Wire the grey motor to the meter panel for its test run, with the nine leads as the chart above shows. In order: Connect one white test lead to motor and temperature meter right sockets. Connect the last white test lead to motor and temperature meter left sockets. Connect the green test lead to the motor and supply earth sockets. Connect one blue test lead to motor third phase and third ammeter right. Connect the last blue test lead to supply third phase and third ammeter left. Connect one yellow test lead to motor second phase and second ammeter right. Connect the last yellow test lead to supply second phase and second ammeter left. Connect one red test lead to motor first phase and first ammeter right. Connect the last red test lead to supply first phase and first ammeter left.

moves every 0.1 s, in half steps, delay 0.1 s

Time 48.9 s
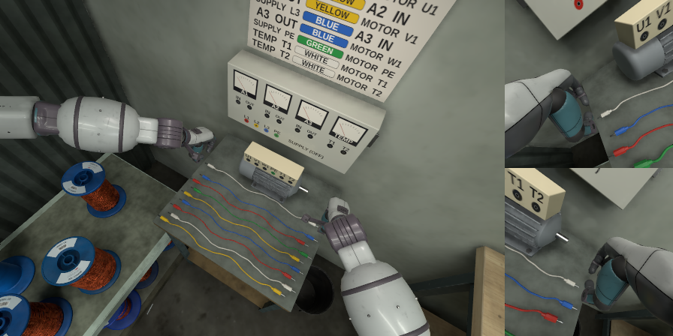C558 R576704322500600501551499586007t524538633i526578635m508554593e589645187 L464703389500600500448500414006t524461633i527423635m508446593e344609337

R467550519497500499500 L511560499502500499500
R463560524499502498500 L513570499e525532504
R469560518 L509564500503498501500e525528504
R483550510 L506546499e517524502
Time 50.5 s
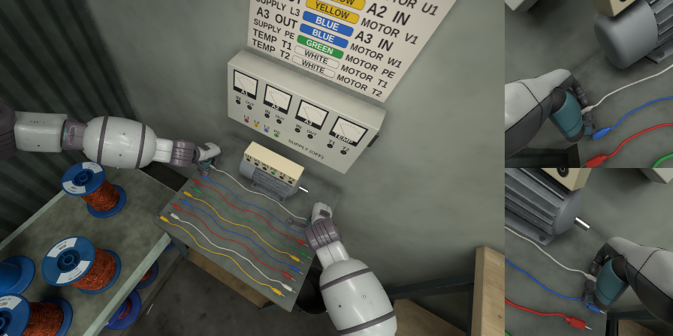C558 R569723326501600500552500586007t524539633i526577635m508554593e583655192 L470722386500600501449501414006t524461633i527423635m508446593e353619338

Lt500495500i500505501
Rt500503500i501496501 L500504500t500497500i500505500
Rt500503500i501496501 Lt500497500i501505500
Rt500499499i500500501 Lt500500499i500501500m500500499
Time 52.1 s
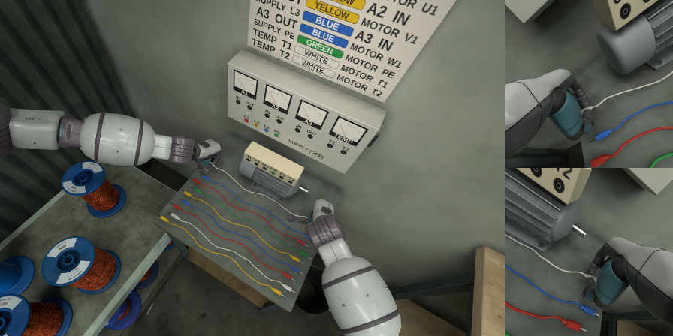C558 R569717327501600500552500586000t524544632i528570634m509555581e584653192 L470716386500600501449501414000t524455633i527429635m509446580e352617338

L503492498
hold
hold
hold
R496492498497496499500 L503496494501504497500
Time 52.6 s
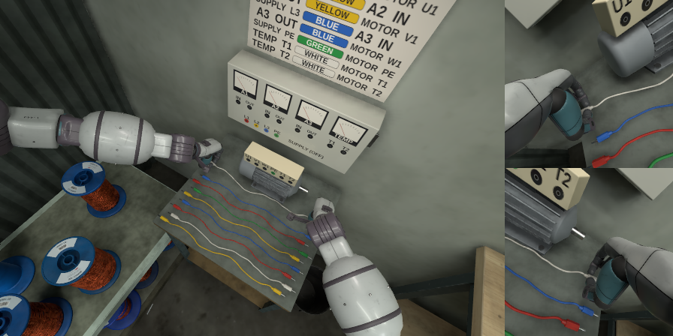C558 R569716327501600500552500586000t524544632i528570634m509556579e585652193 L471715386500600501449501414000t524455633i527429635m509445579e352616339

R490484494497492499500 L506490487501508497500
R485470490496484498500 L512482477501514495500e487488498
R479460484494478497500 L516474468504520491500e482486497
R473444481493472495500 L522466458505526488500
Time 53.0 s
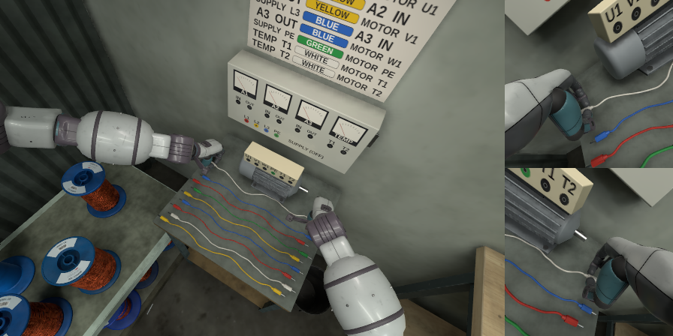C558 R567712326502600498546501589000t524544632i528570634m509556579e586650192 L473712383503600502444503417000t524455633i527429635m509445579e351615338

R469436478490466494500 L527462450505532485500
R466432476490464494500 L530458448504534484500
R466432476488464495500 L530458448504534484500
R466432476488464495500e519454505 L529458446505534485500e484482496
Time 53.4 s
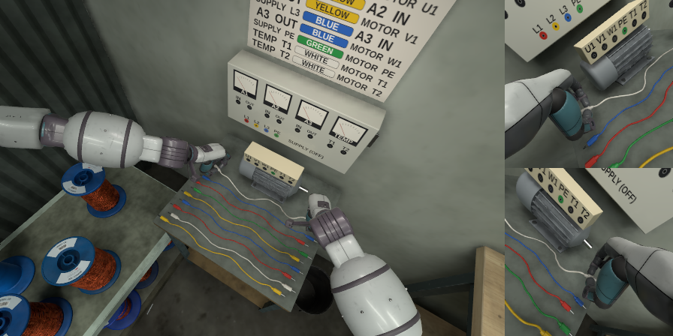C558 R561699321508599493524505597000t524544632i528570634m509556579e590642191 L479704373513599505428513432000t524455633i527429635m509445579e345613337

R466432476488464495500 L529458446505534485500e487478498
R467430478488464495500 L530458448504534484500e493478499
R468432479488462495500 L531460450504534484500
R476436486487462494500 L532468452504534484500
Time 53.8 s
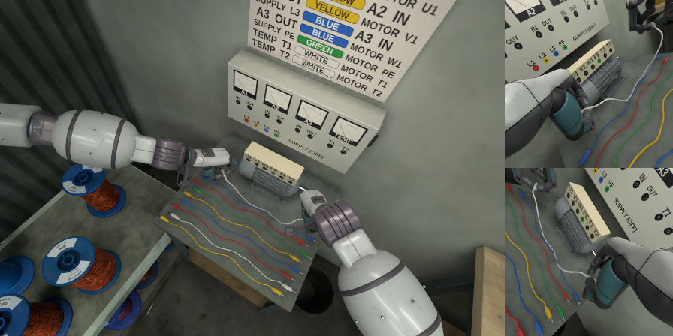C558 R553684316515598489498512599000t524544632i528570634m509556579e593633192 L486695361525597505415524454000t524455633i527429635m509445579e343609336

R488440495487464494500 L537472456504534484500
R500446509488464495500 L539482459503534485500
R512450521488464495500 L543488462504534486500
R520452528488464495500 L545494465505534485500
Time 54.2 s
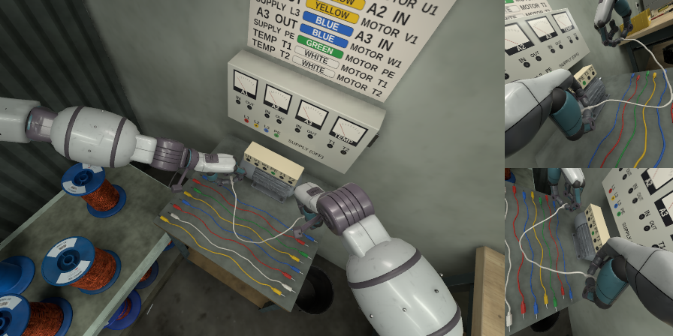C558 R550671314524596486471520594000t524544632i528570634m509556579e595626196 L494688351536593502409536478000t524455633i527429635m509445579e345604338

R524454530488464495500 L546498467505534485500
R524454530490464494500 L544500468505534485500
R525454532489464493500 L544498468505534485500
R525456532489466493500 L547498469504534486500
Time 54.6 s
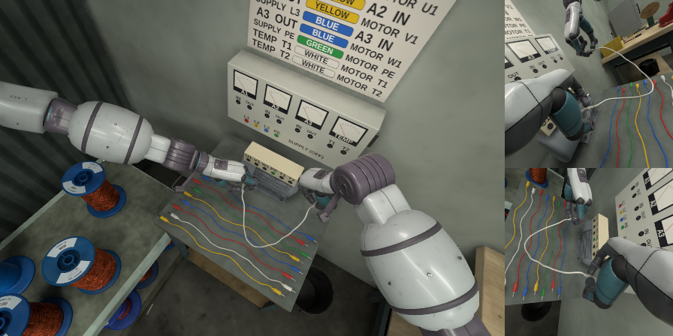C558 R556661320531594486448529580000t524544632i528570634m509556579e594620206 L505687343546589496411546503000t524455633i527429635m509445579e358597342

R524460534490468494500 L551498473504532486500
R529468539493470495500 L560500480505528488500
R529474543493474495500e486472552 L566504487503526489500
R529482548493480495500 L572504498502520492500
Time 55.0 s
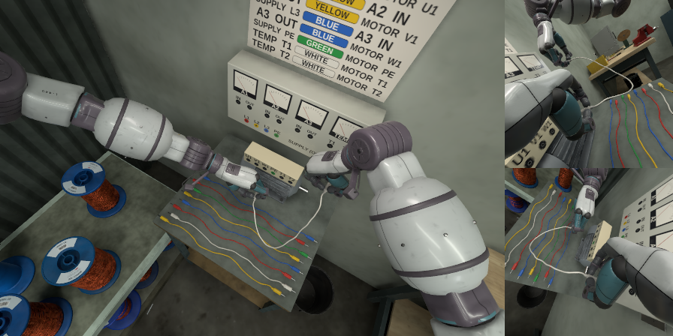C558 R561652328539592489431537563000t524544632i528570634m509556579e591615216 L516687337553584488420554525000t524455633i527429635m509445579e374594346

R529488550495484496500 L572506505503516494500
R527498547498488497500 L564506507501510495500
R523502540498492497500 L552502510501506497500
R518502531 L535500510
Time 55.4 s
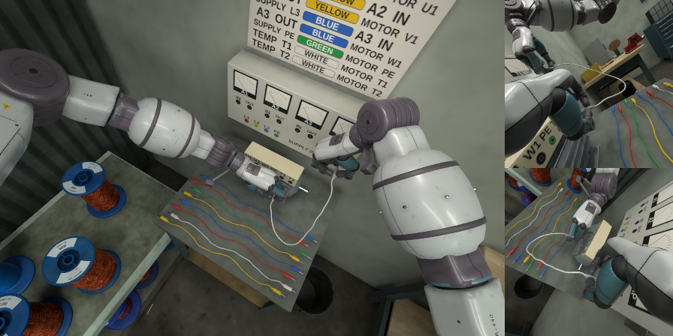C558 R568649338542590490425541552000t524544632i528570634m509556579e587611227 L531688337555581482427558536000t524455633i527429635m509445579e393595346

R513502523502498499500 L523498508502502499500
R508504514t502504499i500495498m500500499 L512502505
R505502509 L507500505
R503500505 L504500502
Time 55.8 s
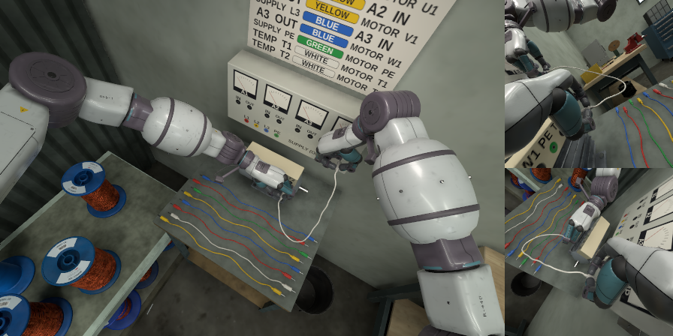C558 R571650344543590491424541550000t524544633i528570634m509556579e585611232 L537688339555581481428558538000t524455633i527429635m509445579e399596346

L501500502
hold
hold
hold
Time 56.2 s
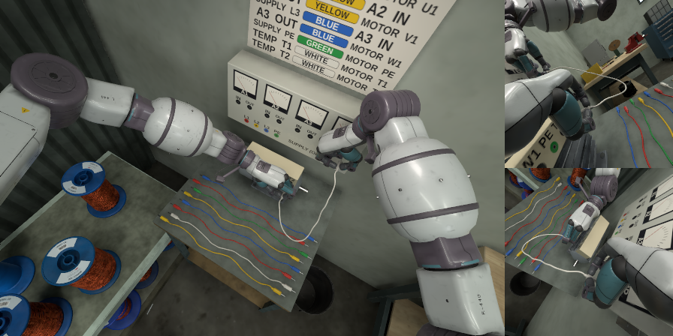C558 R572650344543590491424541550000t525544633i527570635m509555579e585611232 L538688339555581481428558538000t524455633i527429635m509445579e400596346

hold
R502500503 L502500503
R502500508497498499500 L505502509502498499500
R503498514497496499500 L507502512
R504500516497496499500 L506504515502500499500
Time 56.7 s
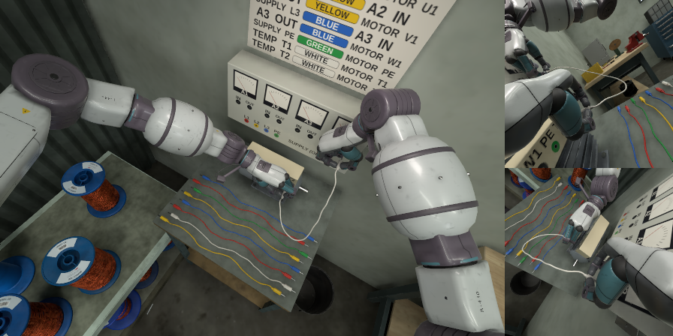C558 R572650346543590491423542549000t525544633i527570635m509555578e584611233 L538688340556581482428558538000t524455633i527429635m509445579e400596346

R505500513 L508502514502500499500
R506500510 L509502511
R506500510 L507500512
R505500509 L506500510
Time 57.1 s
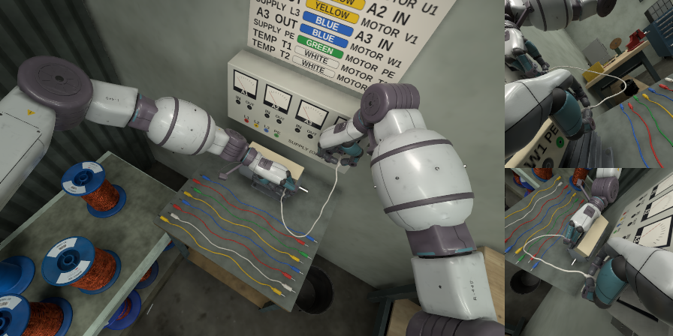C558 R573650348543590491423542547000t525544633i527570635m509555578e582610237 L540688343556581483428558538000t524455633i527429635m509445579e402597346

R503500505 L505500509
R502500503 L505500509
hold
L501500502
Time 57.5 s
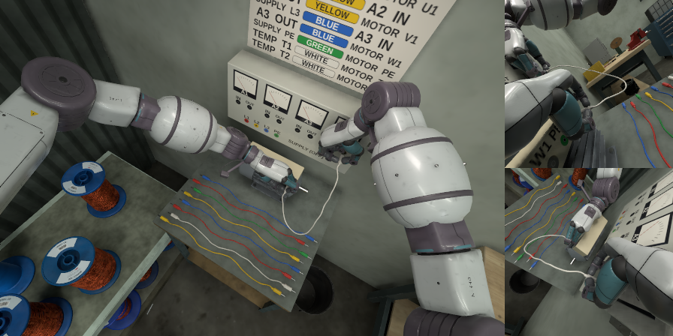C558 R574650350543590491423542547000t525544633i527570635m509555578e582610238 L541688345556581483428558539000t524455633i527429635m509445579e403597346

hold
hold
R498498501503496498500t501507497i501494497m500500501 L498498501503498498500t502493497i501506497m500500501
R497496502509494495500t501512495i502490495m500500502 L498496501507494496500t503488495i502510495
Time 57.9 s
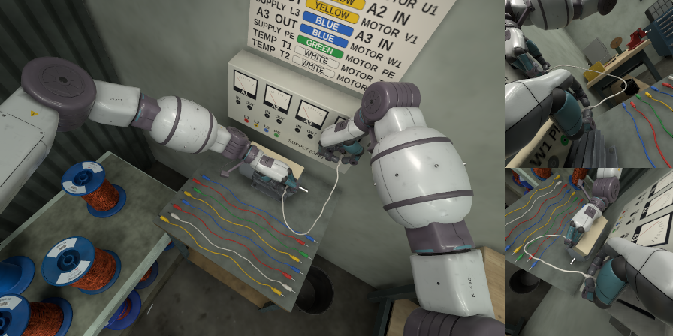C558 R574650350544590491423542547000t525544633i527570635m509555579e582610238 L541688345556581483428558539000t525455633i527430635m509445579e404597346

R497492502510494494500t502515493i503486493m500500501 L498494501509494495500t503485493i503514493
R495492503510494494500i503486492e511494482 L498492501509494495500
R498494504509496495500t502515493i502485491m500500499 L499492503t502485493i501515492m500500499
R499496505 L500496504501498497500
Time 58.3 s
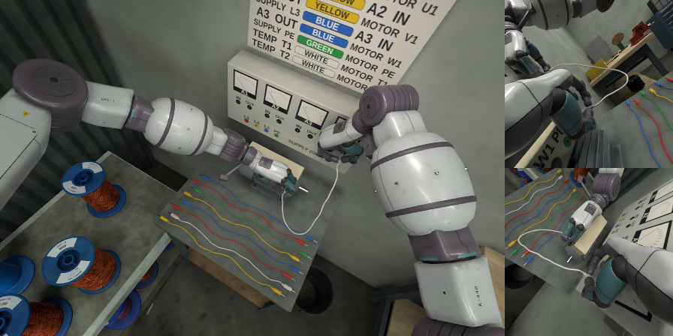C558 R574649350548588499423543547000t526545633i530569635m509555580e584610235 L541687346559580491428558539000t527455633i532431635m509445579e399599346

R500496507 L503496505t501484492
R503496510 L505498504
R506496510 L507498505
R505496509 L508498507
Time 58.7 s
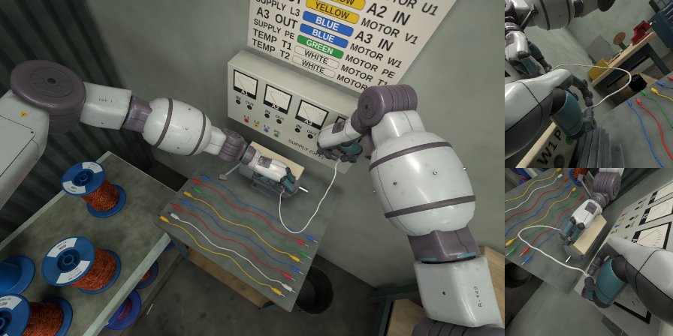C558 R573649351548588500423543547000t526545634i527570636m509555579e584609235 L541687347560580491428558538000t527455634i534432635m509445579e397600346

R504498507
hold
hold
hold
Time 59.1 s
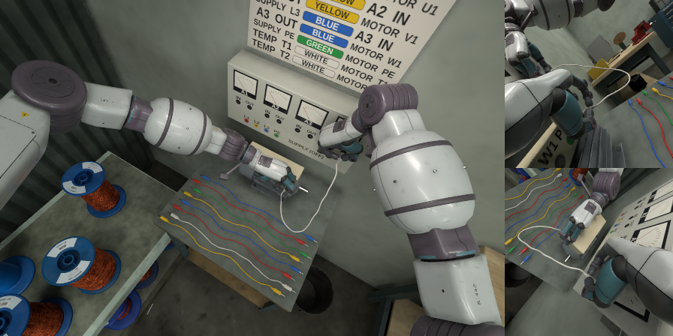C558 R574649352548588501423542547000t526545634i527570636m509555579e583609236 L541687347560579491428558538000t527455634i534432635m509445579e398600346

hold
hold
L505498501503496498500
L507498500507492496500
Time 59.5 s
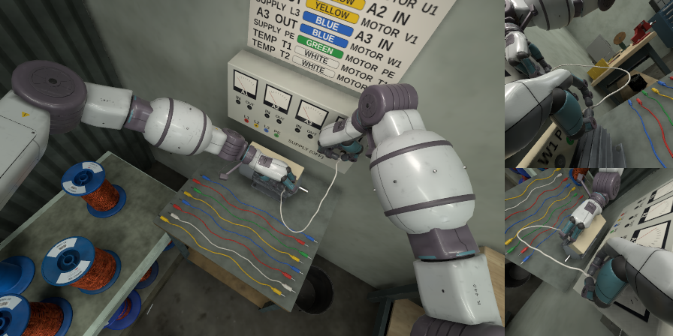C558 R574649352548588501422542547000t526545634i527570636m509555579e583609235 L541687347560579492428558538000t528455634i534432635m509445579e398600346

L507498500508488493500t501484491i496514491
L504498500508488493500
L503498498506490494500
L503498501504492495500t502483491i499513492
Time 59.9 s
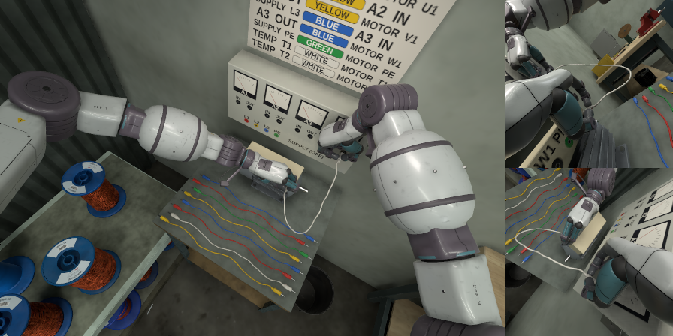C558 R574649352548588501422542547000t526545634i527570636m509555579e583609235 L542686348563577501427559535000t527456634i531431635m509445579e392607346

L501502502
hold
L501502506
L501500506
hold
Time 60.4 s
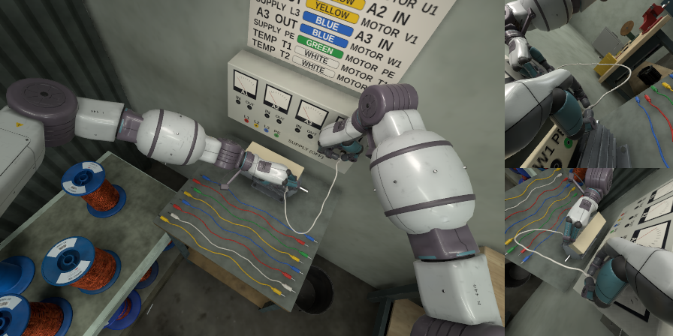C558 R574649352548588501422542547000t526545634i527570636m508555579e583609235 L542686348565576504427560534000t527456634i527430636m509445579e389611345

Rt500515492 L503498505
L504500507
hold
hold
